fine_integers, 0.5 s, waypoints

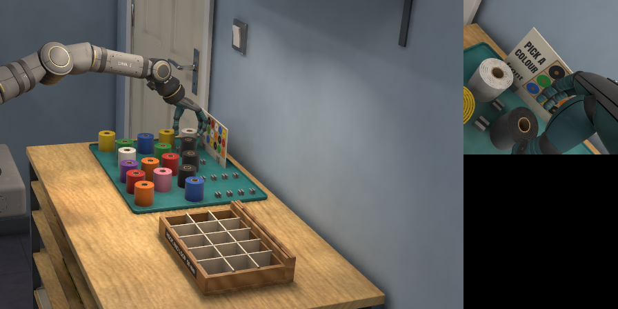R 685 222 79, 0 0 -100, 100 0 0, 57, tips 13 4 105, 18 74 105, 3 74 105. Base. Camera -74 -1741 803, 39 85 -35, 92 -39 7
68499,22217,7878,22230,22183,16,5734,1256,412,10458,1756,7404,10540,317,7408,10507,0,0,0

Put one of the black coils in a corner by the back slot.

68665,22131,5294,22233,22180,14,4311,1267,1115,10459,1753,6602,10540,320,6573,10511,4,5,0
